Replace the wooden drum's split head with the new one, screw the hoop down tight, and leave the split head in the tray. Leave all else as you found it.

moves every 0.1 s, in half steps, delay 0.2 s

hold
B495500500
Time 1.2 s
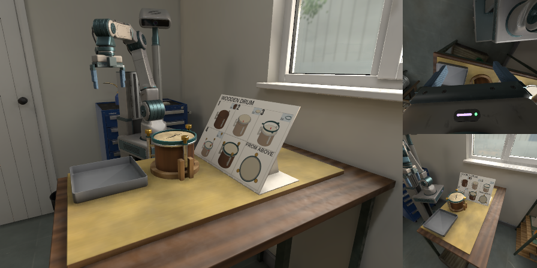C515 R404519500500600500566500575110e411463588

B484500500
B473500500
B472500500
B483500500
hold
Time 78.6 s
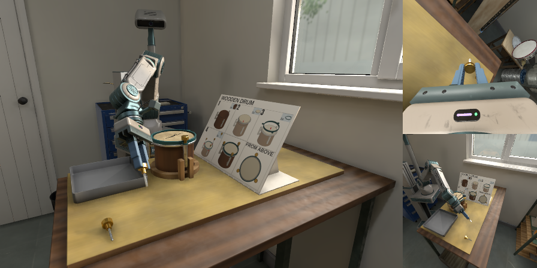C515 R461567383535570437444461427024e446497505

R485558446520554441500
R489566457515538457500
R493560475508522475500
R497546490
R497532503501502498500
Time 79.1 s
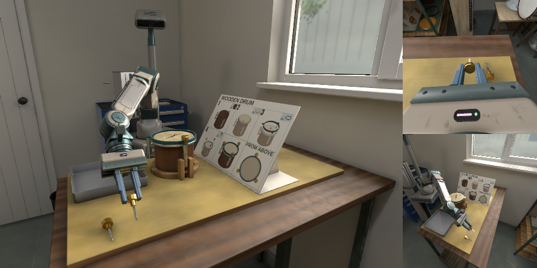C515 R458582372536564432412499452024e443512495

R497526507
R496522509
R496518509
R497520507
R498520506
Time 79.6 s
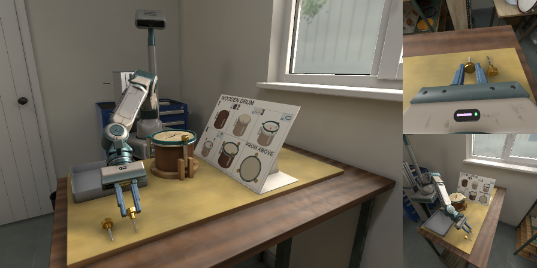C515 R457588374536564432412500453024e441513494

R501516503
R501508503500498500512
hold
R500502500
hold
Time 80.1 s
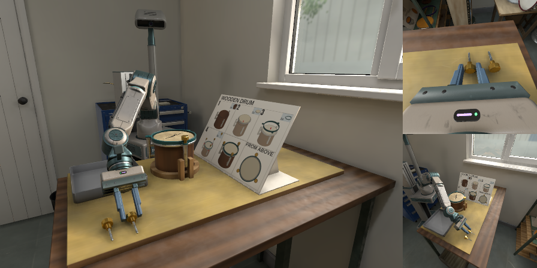C515 R457591375537564433412500452036e440514493

hold
hold
hold
R493480512
R487458527e505454526
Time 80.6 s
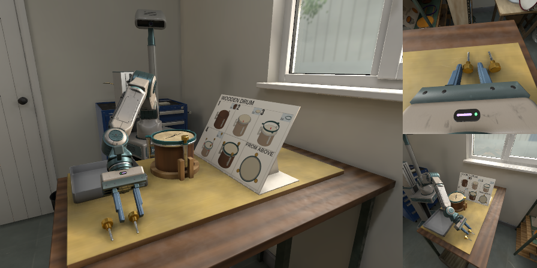C515 R457591375537564433412500452036e440514493

R490432546503500503500e513432542
R503422562510500506500e525422555
R518418574521498513500e548428563
R534422583531498519500
R545426585538498524500
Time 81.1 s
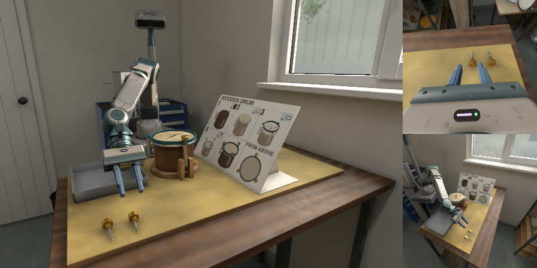C515 R458572390533573440413499451036e445497505

R547428586542500525500
R546428588542500525500
R551432592542498525500
R557436594543498526500
R560444598543498526500
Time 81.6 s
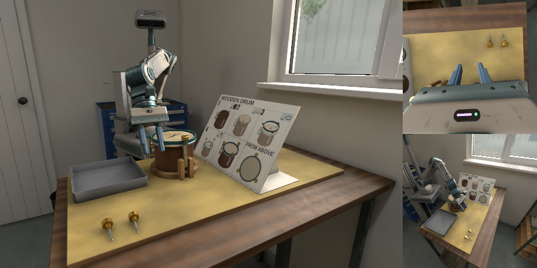C515 R470555411518593467414499449036e461490518

R565464602540498523500
R565486602533498520500
R551516577523498513500
R531538545512498507500
R512538518
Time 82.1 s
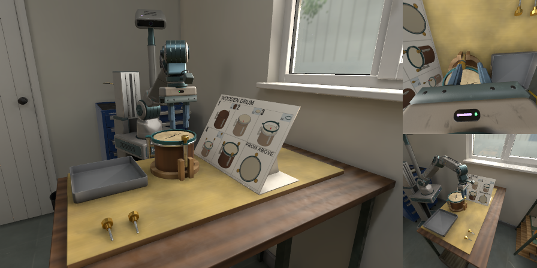C515 R486549436500600498416499447036e470490524

R504522506
R501508503
hold
hold
R500500500
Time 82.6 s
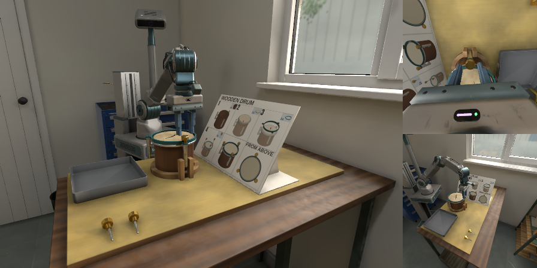C515 R487553438500600500416500446036e472491525

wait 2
R500514500
R499526497
R501526498
R500516500501500498477
R499506502
hold
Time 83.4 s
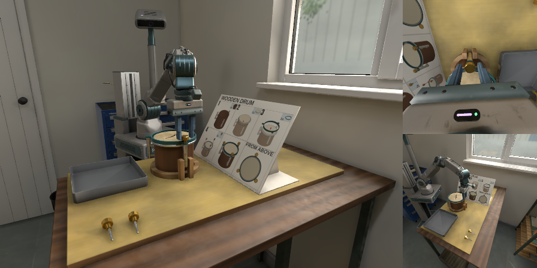C515 R487558438500600500416500446036e473492525

hold
R500502500500492500500
R500502500500450500500
R500502500500406500500
R500502500499384502500
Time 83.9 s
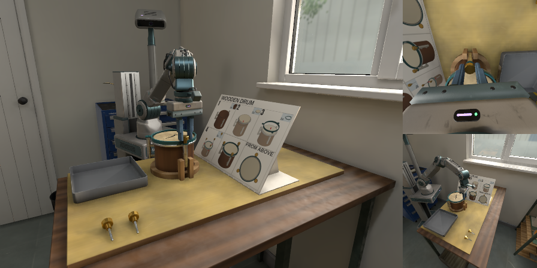C515 R487558438500600500419500441024e472491524

R498502499499378502500
R498502499499378502500
R498502499499380502500
R499502497500380500500
R499502497500378500500
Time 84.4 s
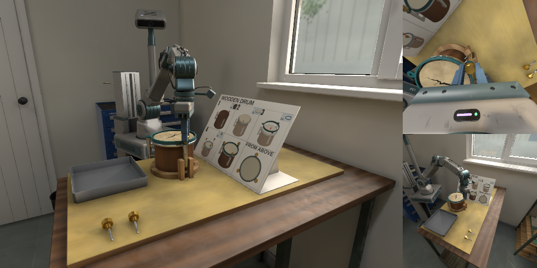C515 R487558438500600500524500403024e466488523

R499502497499378502500
R499502497499378502500
R499502497500380500500
R499502497500380500500e484500491
R500502496499378502500
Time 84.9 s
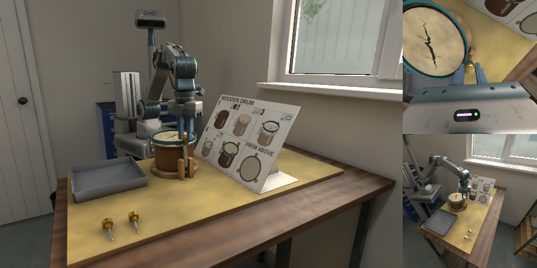C515 R487558438500600500598500480024e459486521

R500502496499378502500
R500502496499380502500
R499502497499380502500
R500502496499378502500
R501502498499378502500
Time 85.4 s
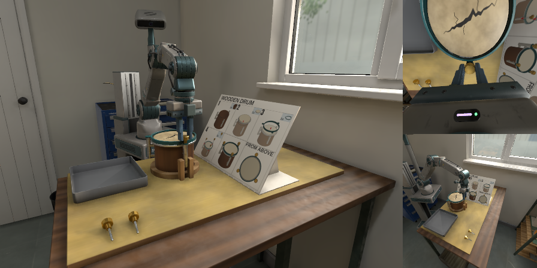C515 R487558438500600501561499580024e454486519

R501502498499380502500
R501502498500380500500
R501502498500378500500
R501502498500386500500
R501502498500428500500
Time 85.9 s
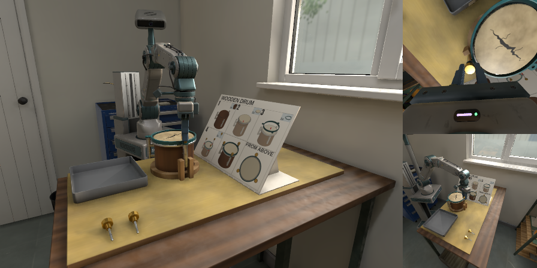C515 R487558438500600500465499594024e448486516

hold
hold
hold
R500502500500500500510
hold
